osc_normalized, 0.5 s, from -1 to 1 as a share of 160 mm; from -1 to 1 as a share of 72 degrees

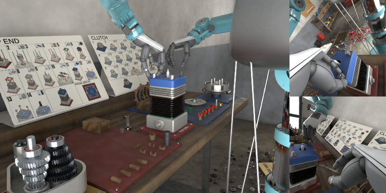R 515 -29 210, -32 39 -86, 52 84 19, 21, tips 15 29 125, 21 65 125, 4 65 125. L 432 157 200, 0 1 -100, 33 94 1, 8, tips 16 -30 124, 15 -64 125, 7 -42 67. Base. Camera -312 704 340, 80 -55 -23, -57 -82 -1

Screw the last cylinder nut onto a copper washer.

[0.000, 0.000, 0.000, 0.000, 0.000, 0.000, 0.57, 0.000, 0.000, 0.000, 0.000, 0.000, 0.000, 0.000, 0.000, 0.000, -0.006, 0.003, 0.097, -0.007, 0.005, 0.534, 0.79, 0.000, 0.000, 0.000, 0.002, -0.008, 0.001, -0.002, -0.008, 0.025, 0.000, 0.000, 0.000]
